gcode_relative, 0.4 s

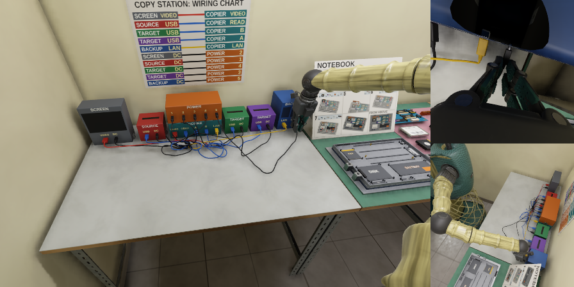R 768 -638 848, 10 -3 -99, -18 -98 1, 11. Base. Head -18 40. Camera 130 -28 1413, 73 -24 -64, -31 -95 0

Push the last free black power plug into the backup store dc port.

G91 G1 X6.0 Y-1.5 Z-0.3 A-0.2 B-0.3 C-0.2 S5.3
